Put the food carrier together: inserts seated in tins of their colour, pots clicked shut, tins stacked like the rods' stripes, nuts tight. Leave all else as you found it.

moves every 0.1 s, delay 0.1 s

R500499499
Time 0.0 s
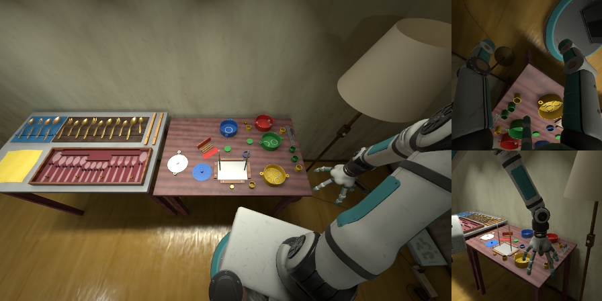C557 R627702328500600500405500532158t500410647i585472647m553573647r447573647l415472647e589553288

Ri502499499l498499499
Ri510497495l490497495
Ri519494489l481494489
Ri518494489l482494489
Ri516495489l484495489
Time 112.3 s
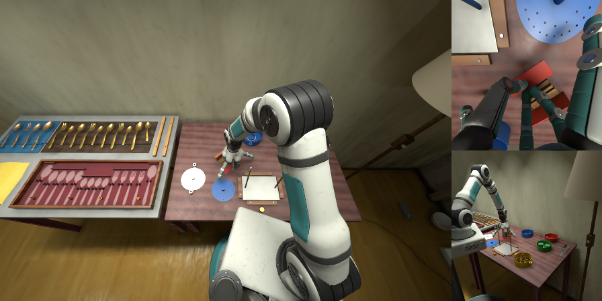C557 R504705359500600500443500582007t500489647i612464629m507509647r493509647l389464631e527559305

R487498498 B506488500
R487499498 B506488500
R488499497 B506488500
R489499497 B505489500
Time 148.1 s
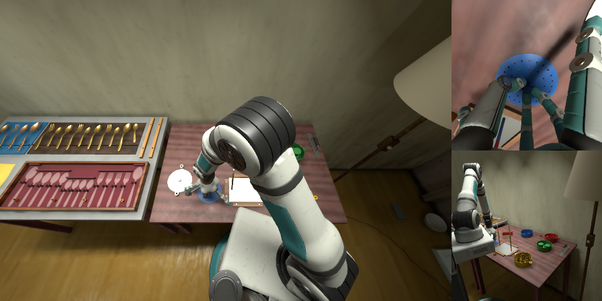C557 R477711324500600500532500595013t500485647i610464632m509512647r492511647l388464630e509557291

R500494500i494502505l506502505
R501487500i494502505m496494496r505493496l506502505
R501477500i494502505l506502505
R500469502m495494496l506502504
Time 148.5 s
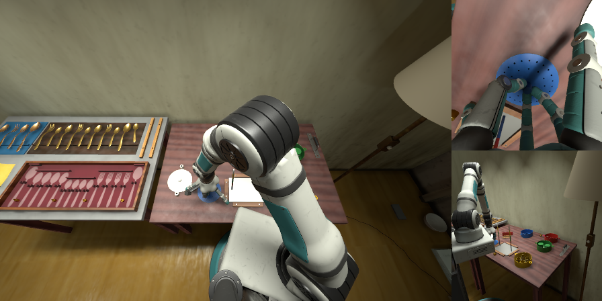C557 R477707324500600500532500595012t500486646i604466637m509512646r492511647l395466636e511554288

R497462511l506502504
R494460520l506502504
R491469533500499500500l507502504
R489482543
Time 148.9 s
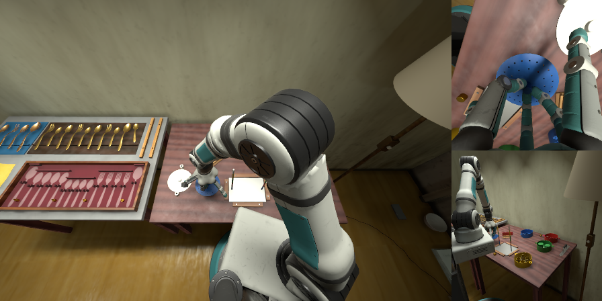C557 R474691331500600500532500595012t500486646i600468640m509512646r492511647l402468640e517549285

R494493549500499500500l505501503
R502498550500498500500l505501502
R512499549
R520499547500499500500
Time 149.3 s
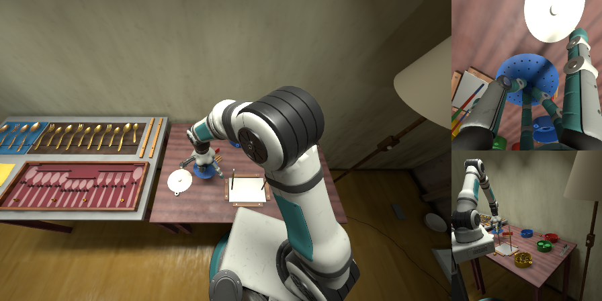C557 R473688352500600500529500596012t500486646i600468640m509512646r492511647l409470644e517555295

R527499544501498500500l502501501
R530499542501498500500
R533499539501498500500
R534499538
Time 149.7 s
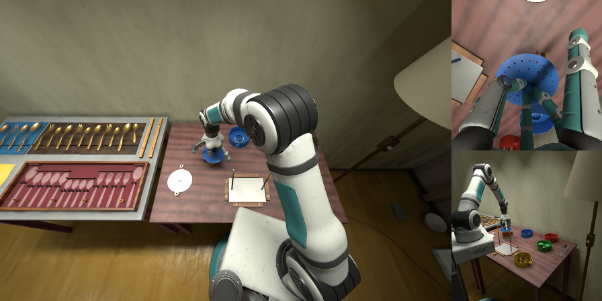C557 R485689372500600500527501596012t500486646i600468640m509512646r492511647l411471645e522560304

R536499537501499500500
R537499536501498500500
R537499535
R536499536500499499500
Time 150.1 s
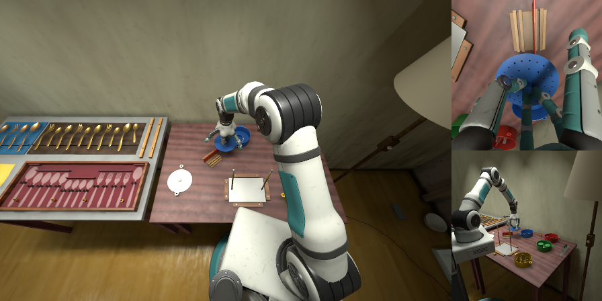C557 R501689389499600500525500597012t500486646i600468640m509512646r492511647l411471645e529566312

R536501536500498499500
R534505533501498500500
R527511525
R518517517
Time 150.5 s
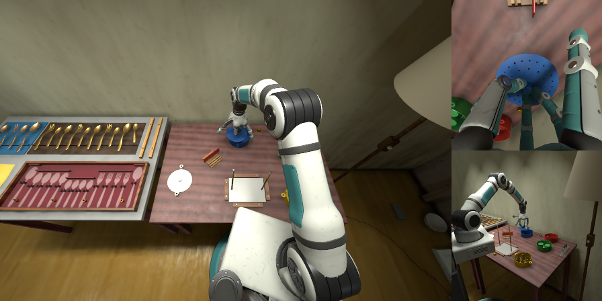C557 R516691405500600500522500597012t500486646i600468640m509512646r492511647l411471645e535576320

R509516508
R503511502
R500504499
hold
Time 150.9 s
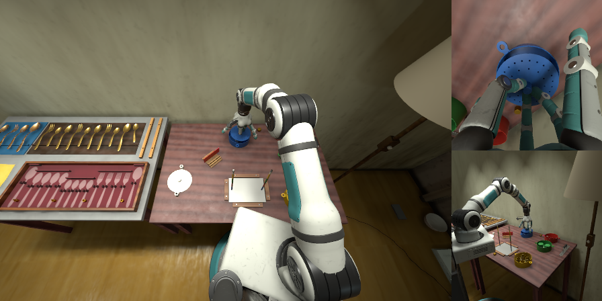C557 R519697408500600500522500597012t500486646i600468640m509512646r492511647l411471645e536580323

hold
R501499499
hold
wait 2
R499501498500499499500
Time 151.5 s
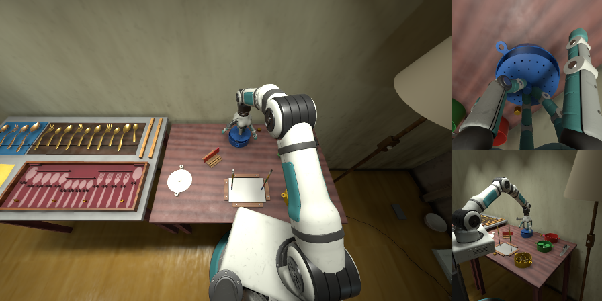C557 R519697408500600500522500597012t500486646i600468640m509512646r492511647l411471645e536580323

R497504497
R497510497500500499500
R498514497
R499514498
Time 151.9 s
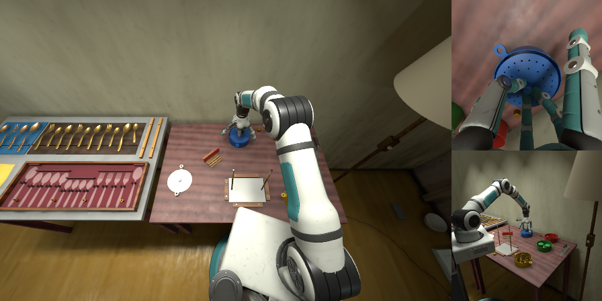C557 R518702408501600500522500598012t500486646i600468640m509512646r493510647l411471645e535583324

R500512499
R500508499
R500505499
hold
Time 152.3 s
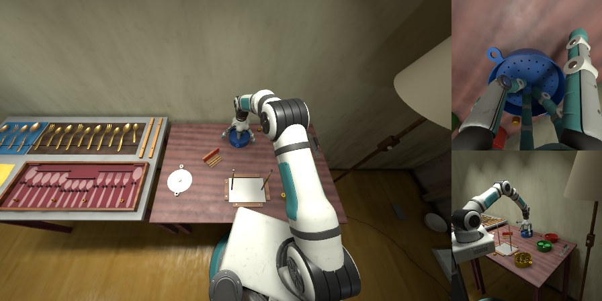C557 R518706408501600500522500598012t500486646i600468640m509512646r492511647l411471645e534585325

hold
hold
hold
R501499499
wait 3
Rt500504498m498497498r502497498
R500500499t500501500m500499500r500499500
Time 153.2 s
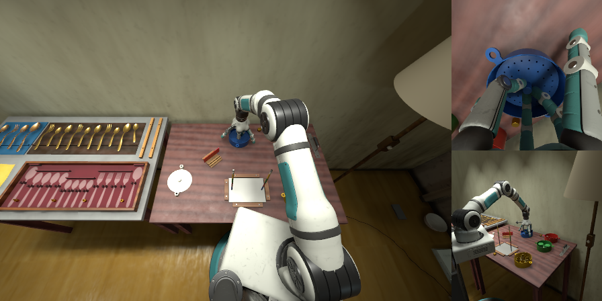C557 R518707408501600500522499598012t500486646i600468640m509512646r492511647l411471645e534585325

Rt500499500m500501500r500501500
R501498499m500501500r500501500
R501496498t500499499m501501499r500501499
R501492499t500499499r499501499
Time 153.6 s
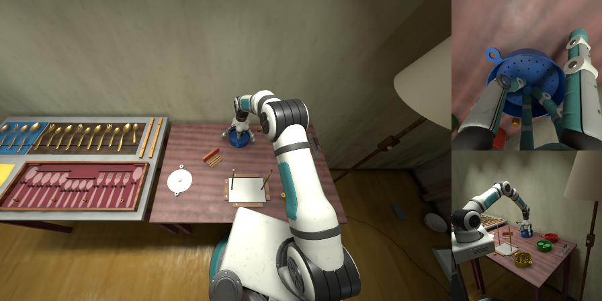C557 R518706408501600500522500598015t500484647i600468640m510513647r492512647l411471645e534585325

R500486499t500498500m501501500
R500483499r499501500
R500486499i504499497r498502500l492497496
R501491499i507498495l485495491
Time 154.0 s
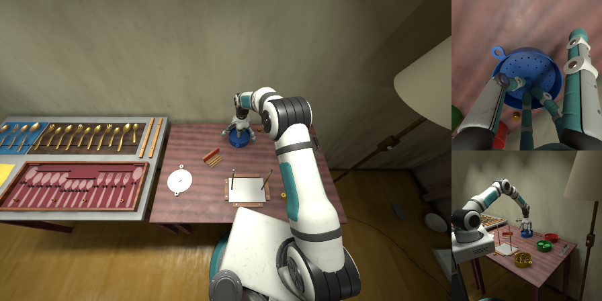C557 R518701408501600500522499598018t500482646i600468640m510514646r491513646l410471645e535582324

R501495499l484495490
Ri507498494l486496490
Ri506498495l490497492
Ri506498494l493498494
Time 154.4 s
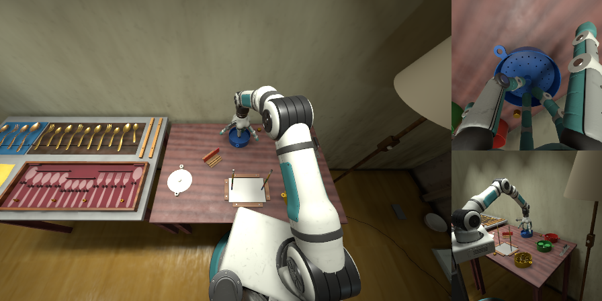C557 R518700408501600500522499598019t500482647i608465633m510514646r489514646l393465634e535581324

Rt500498500m501502500r499502500l495498496
R500498499t500495500m503505500r497504500
R500496499t500491500i504498496m505507500r495507500
R500494499t500490500i504498496m507509500r494509500
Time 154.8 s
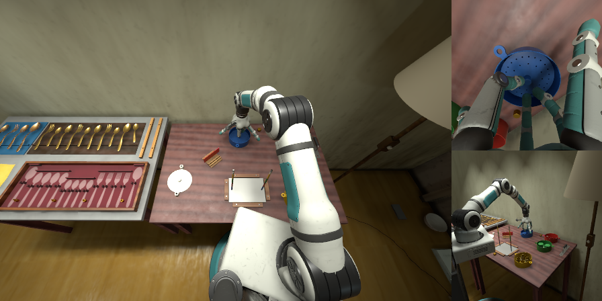C557 R518699408501600500522499598028t500477647i609465633m513518646r487518646l387463629e535581323

R501492499t500489500m507510500r493510500
R503491499t500489500i503499497m507510500r493510500
R506490499500499500500t500489500m507510500r493510500
R510490500500498500500t500489500m507510500r493510500
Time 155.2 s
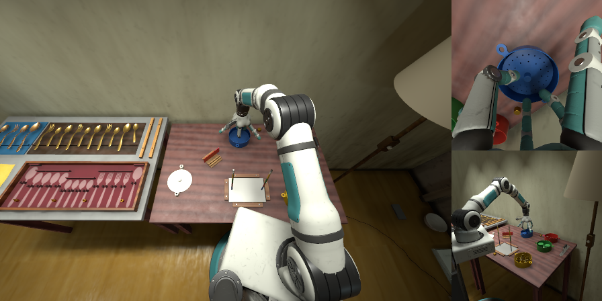C557 R519696408501600500521499598056t500464647i611464631m521529646r479529646l388463629e536579323

R514492502500497500500t500488500m507510500r493510500
R518494502500497500500t500488500m507510500r493510500
R521496503500497500500t500489500m507510500r493510500
R523497503500496500500t500489500m507510500r493510500
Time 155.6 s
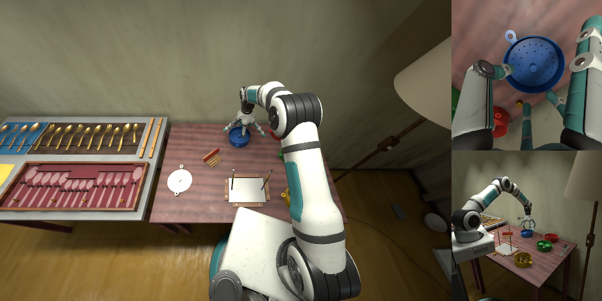C557 R526694409501600500517500599084t500449647i612463630m529540646r471540646l388463629e539578323

R524497503500496500500t500489500m507510500r493510500
R524497503500496500500t500489500m507510500r493510500
R525498503500496500500t500489500m507510500r493509500
R524499503500495500500t500489500m507510500r493509500
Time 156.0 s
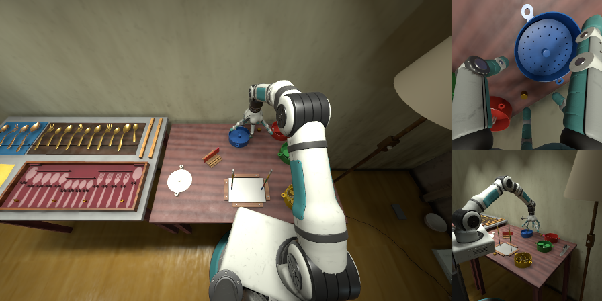C557 R537693411501600500510500599112t500436647i612463630m537552646r463552646l388463629e544578323

R524498504500495500500t500488500m507509500r493509500
R524498503500496500500t500488500m507509500r493510500
R525498503500496500500t500491500m506508500r494508500
R524498504501496500500m504505500
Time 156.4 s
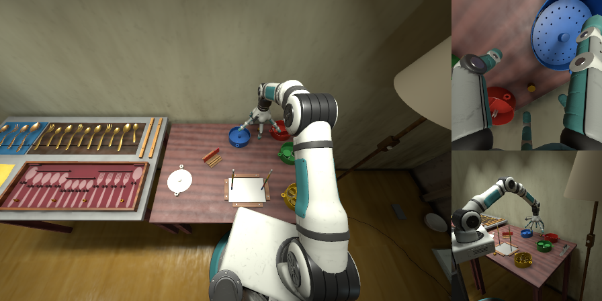C557 R547693413501600500503500600140t500421647i612463630m546563647r454563647l388463629e549580324

R524498504501496500500
R524498503500496500500
R525498503500496500500
R524498503500495500500
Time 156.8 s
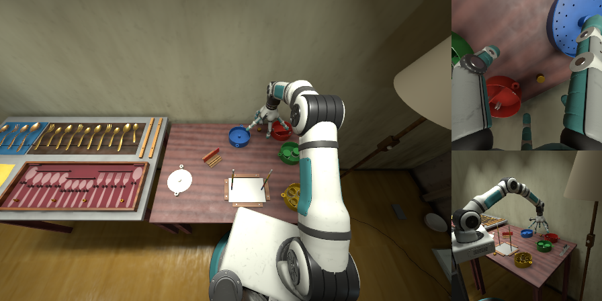C557 R558693416501600500497500600145t500420647i612463630m547565647r453565647l388463629e554581325

R524498503500495500500
R524498504500496500500
R525499503500496500500
R524499503500496500500
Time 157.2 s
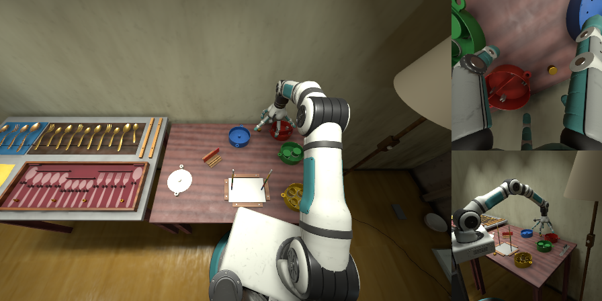C557 R569692417500600500489500599145t500420647i612463630m547565647r453565647l388463629e559584326

R524498503500496500500
R523499503500496500500
R522500503501497500500
R518501503501497500500
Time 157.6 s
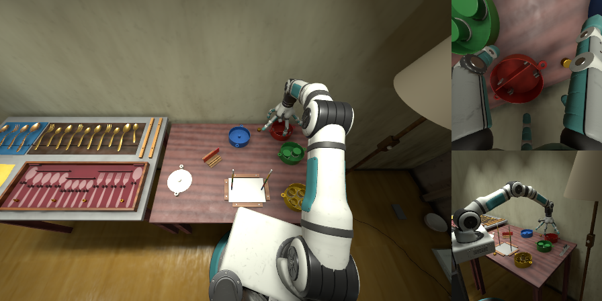C557 R579692420500600500483500599145t500420647i612463630m547565647r453565647l388463629e564588327

R516502502500497500500
R512505501500498500500
R508507500500499500500
R504507499
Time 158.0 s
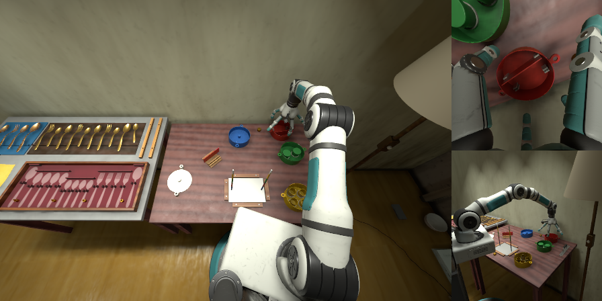C557 R584695421500600500480500598145t500420647i612463630m547565647r453565647l388463629e566592328

R502506499
R501503499
R500502499
hold
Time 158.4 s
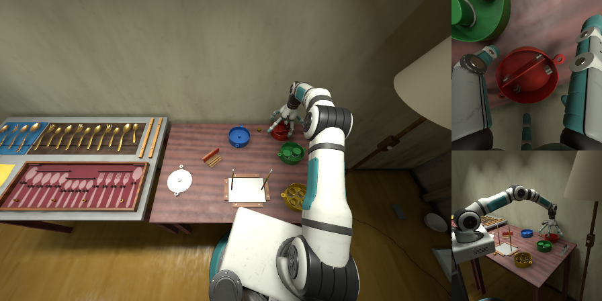C557 R584697421500600500480500598145t500420647i612463630m547565647r453565647l388463629e567593329

hold
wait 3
R501502498
R501507498
R501513498
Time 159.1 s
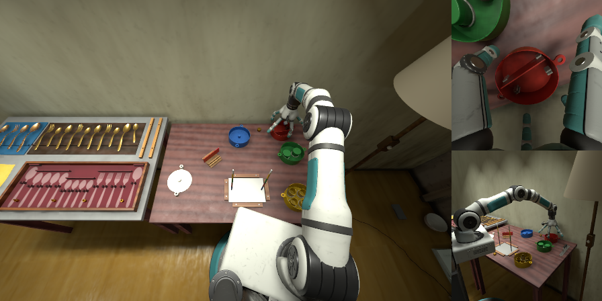C557 R584699421500600500480500598145t500420647i612463630m547565647r453565647l388463629e567594329

R501515499
R501513499
R500509498
R500503499
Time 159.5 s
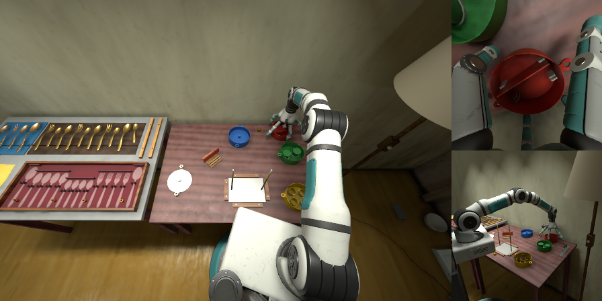C557 R584705420500600500480500598145t500420647i612463630m547565647r453565647l388463629e567598330

R500500499
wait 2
Rt500503500i501500499m499499500r501499500
R501500499t500507500m497496500r503496500
Rt500506500
Rt500503500m497496500r503496500
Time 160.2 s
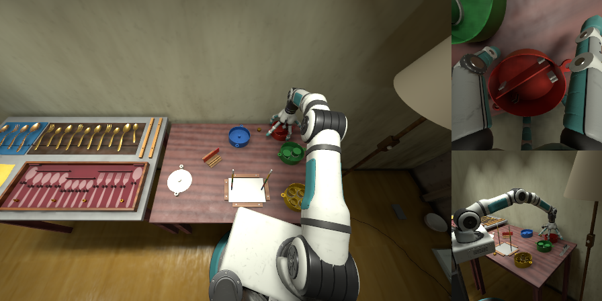C557 R584706421500600500480500598138t500424647i611464631m546563647r455563647l388463629e567599330

Rt500501500m497496500r503496500
Rm497496500r503496500
Rt500502500m497496500r503496500
Rt500503500m497496500r503496500
Rt500503500m497496500r503496500
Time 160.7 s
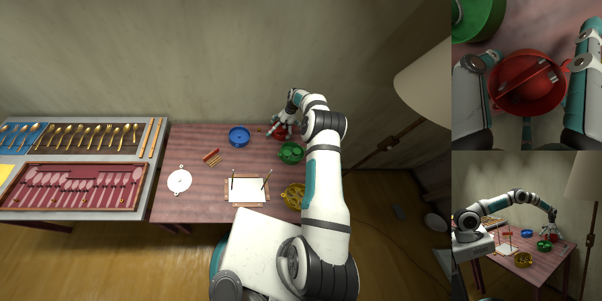C557 R584706421500600500480500598127t500427647i611464631m542558647r459557647l388463629e567599330

Rt500498500m500500501r500499500
Rt500508501i501500499m495494501r504494501l502501502
Rt500518500i498501502m490487500r509487500l505502504
Rt500526499i495502504m486481499r514482499l506502505
R500498498i494502505m487481499l506502505
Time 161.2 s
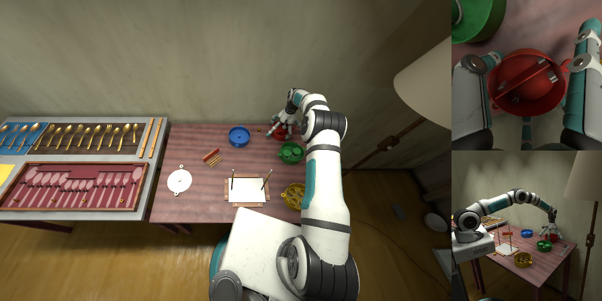C557 R584706421500600500480500598123t500429647i608465634m540556647r460555647l392465633e567599330

R500493498t500526498i494502505m486480499r514481499l506502505
R499487498501499501500i494502505l506502505
R492481495501496501500l506502504
R483478491500492500500r514481499l506502504
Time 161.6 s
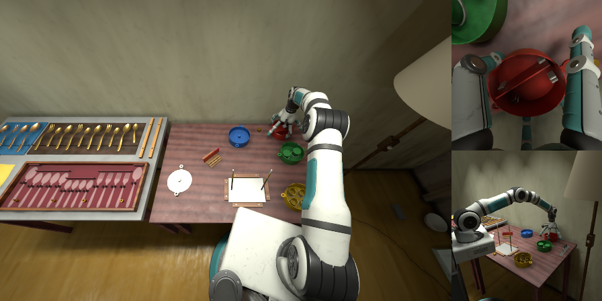C557 R583701419499600501477499597122t500430647i601467639m540556647r460555647l398467638e566594329

R472483487500487499500m487479499l506502504
R464491482500483500500l506502504
R462496479500482500500
R463498478500482500500
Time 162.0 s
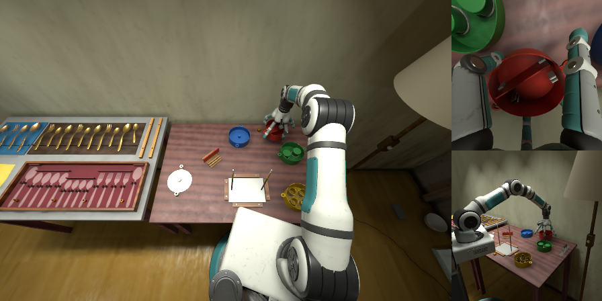C557 R568697413500600501455499589122t500429647i600468640m541556647r460555647l405469643e559581325

R467498474499481500500
R472498470499482500500
R477499466500482500500
R480499463500482501500
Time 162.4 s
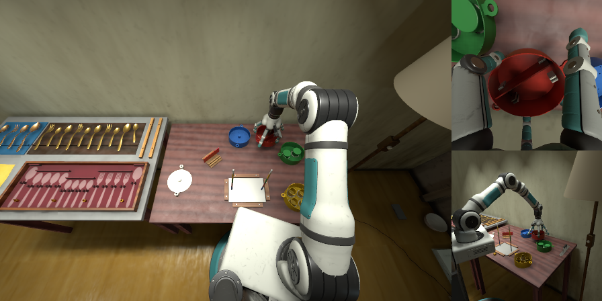C557 R555697400501600501432500573122t500429647i600468640m541556647r460555647l406470644e553571319

R484499460499482501500
R487500459500482500500
R489504463500484500500
R491507470499488500500
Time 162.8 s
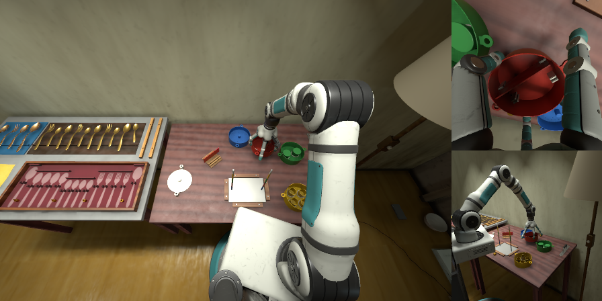C557 R549698383500600501415500552122t500429647i600468640m541556647r460555647l406470644e550562312

R495509482499493500500
R499508493
R501505497
hold
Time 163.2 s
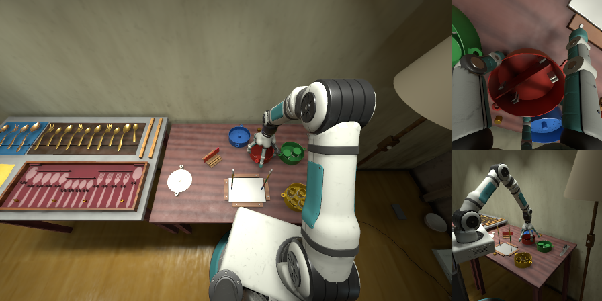C557 R547702378500600500411500546122t500429647i600468640m541556647r460555647l406470644e549562312

hold
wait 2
R500502501500499500500
R499506502
R499508501
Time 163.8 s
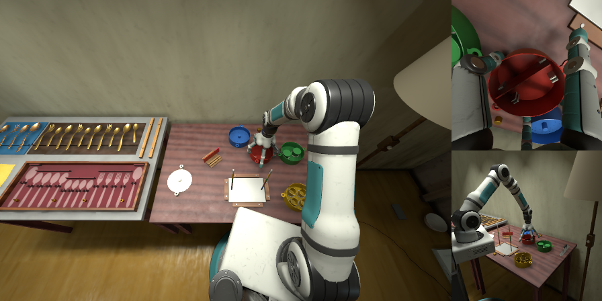C557 R547703379500600500411500546122t500429647i600468640m541556647r460555647l406470644e549563313

R500506499501500500500
R501503499
hold
hold
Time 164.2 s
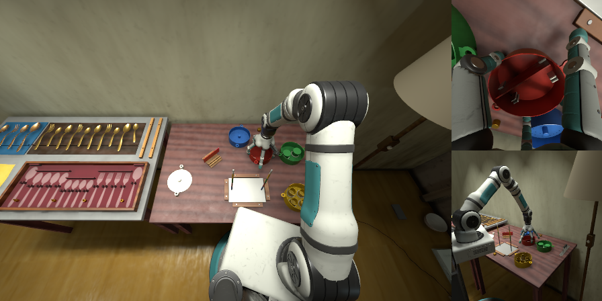C557 R547706379500600500411500546122t500429647i600468640m541556647r460555647l406470644e549564314

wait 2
R500499499t500513500m493490500r507491500
R500500499t500499500m500500501r500500501
Rm500501500r500501500
Rm500501500r500501500
R501496499t500500501m500501500r500501500
R501492499t500499500m501501500r499501500
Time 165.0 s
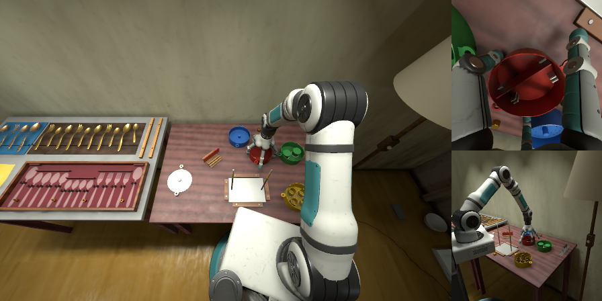C557 R547706379500600500411500546127t500427647i600468640m542558647r459556647l406470644e549564314

R500487499t500496500i501500499m503503500r497504500l499500499
R500484498t500494500i507498495m505506500r495506500l490497493
R501486498m504505500l486495490
R501491499t500498500i508497493m502502500l486495489
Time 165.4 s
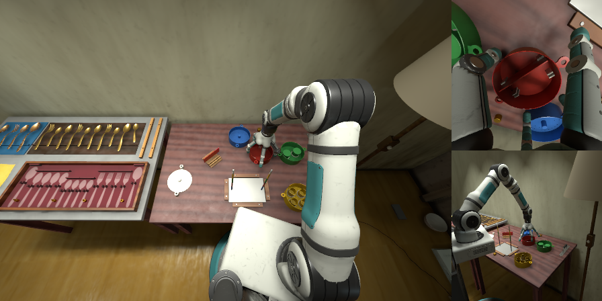C557 R547700379500600501411500546139t500421647i605466637m546563647r455562647l399467639e549561311

Ri507497494l489496492
R500498499t500501500i506498494l493498494
hold
hold
